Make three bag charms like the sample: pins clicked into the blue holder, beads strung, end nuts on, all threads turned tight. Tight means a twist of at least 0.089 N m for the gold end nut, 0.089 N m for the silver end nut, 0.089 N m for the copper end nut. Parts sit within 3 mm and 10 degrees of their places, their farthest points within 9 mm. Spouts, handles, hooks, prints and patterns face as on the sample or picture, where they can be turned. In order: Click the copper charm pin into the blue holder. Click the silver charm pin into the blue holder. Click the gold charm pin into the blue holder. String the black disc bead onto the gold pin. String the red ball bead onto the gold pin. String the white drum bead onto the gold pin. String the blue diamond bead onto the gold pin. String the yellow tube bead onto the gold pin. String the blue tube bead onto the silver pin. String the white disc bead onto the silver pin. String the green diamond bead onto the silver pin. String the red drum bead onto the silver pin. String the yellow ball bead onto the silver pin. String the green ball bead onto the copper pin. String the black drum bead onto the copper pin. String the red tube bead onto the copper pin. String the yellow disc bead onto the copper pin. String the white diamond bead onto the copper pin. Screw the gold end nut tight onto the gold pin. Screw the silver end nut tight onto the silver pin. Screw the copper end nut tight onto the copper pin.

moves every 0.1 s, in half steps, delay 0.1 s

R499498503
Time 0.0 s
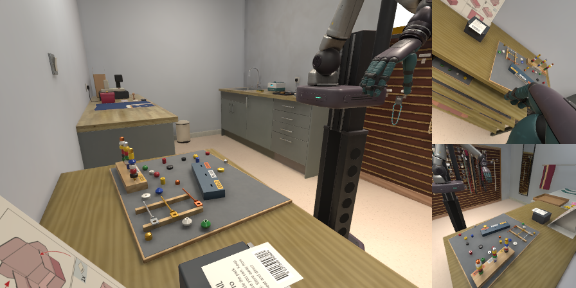C517 R620514410500600500404500471096t515488623i521606624m504606625r487607622l472604602e637410492

Rm500498500
Ri498500500m500481499r500489501l500498501
Ri496500500m500456485r500458494l502476507
Ri495500500m502444462r502436467l506446496
Rm502457456r503447447l507438468
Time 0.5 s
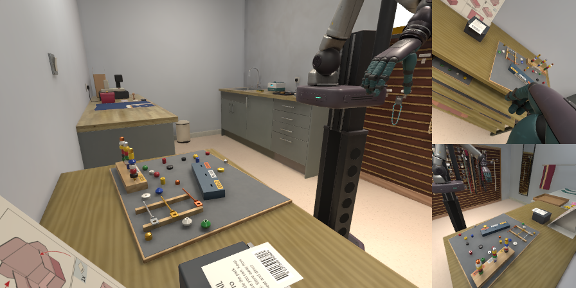C517 R620514410500600500404500471087t515488623i518605624m504574618r487579621l473591608e637410492

Ri498500500m502481467r502475452l504461454
Rm501495486l501487464
Rm500498493l501500485
Rt500501500i499499500m500500495r500500498l501500494
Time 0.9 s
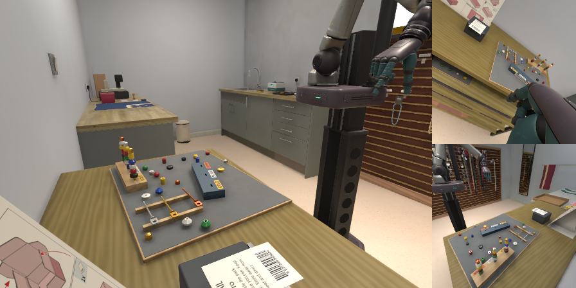C517 R620514410500600500404500471072t515488623i516605624m506544579r490540568l478539564e637410492

R498500497t500511501i499489501l501500496
R497500490t500512501
R496500489t500514499i500485496
R496500493t500512494i500487489
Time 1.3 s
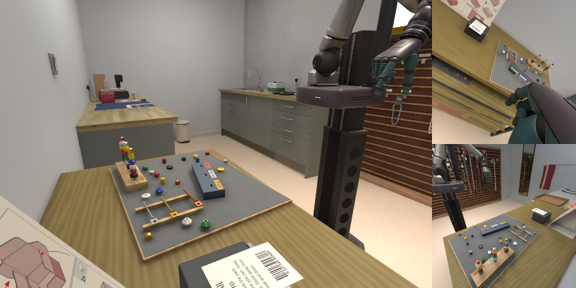C517 R619514409500600500404500471056t515498624i515595625m506544574r490540567l479539560e637410492

Rt500513486i501486483
Rt500511484i501489486
Rt501510488i502490493
Rt501512494i501490498
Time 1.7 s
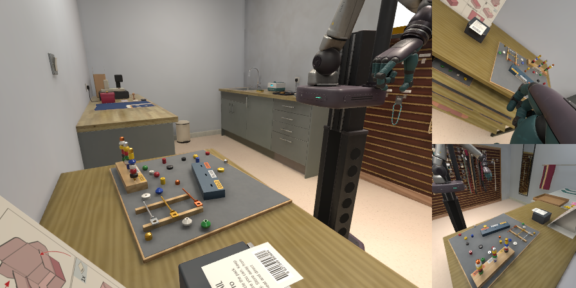C517 R619514408500600500404500471031t516514610i516577608m506544574r490540567l479539560e637411491

Rt501510498i500495500
Rt501504499i501495500
R500498504i500497500
Rt500499500
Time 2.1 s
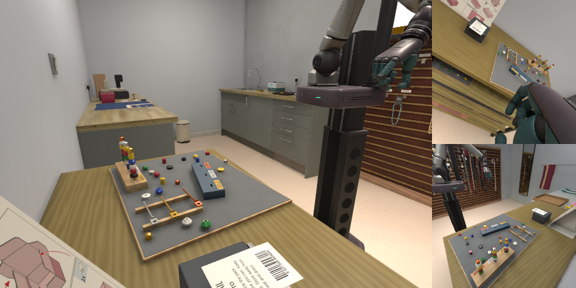C517 R619514408500600500404500471018t517524606i517569608m506544574r490540567l479539560e637411491

Rt500502500i500498500
Rt500504500
Rt500501500i500498500
Rt500506498i501493497m500500498r500501498l500500498
